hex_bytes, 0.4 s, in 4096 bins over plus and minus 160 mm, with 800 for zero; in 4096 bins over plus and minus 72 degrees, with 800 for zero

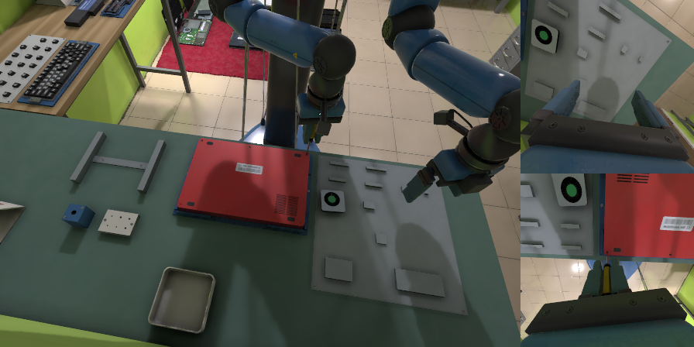R 136 533 428, 0 100 0, -100 0 -8, 18. L 366 498 260, 0 100 0, 99 0 14, 94. Base. Camera 633, 1 86 52, 100 -2 0

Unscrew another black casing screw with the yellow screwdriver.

8057FA8008038025F1FFF800800800800800800000800800800
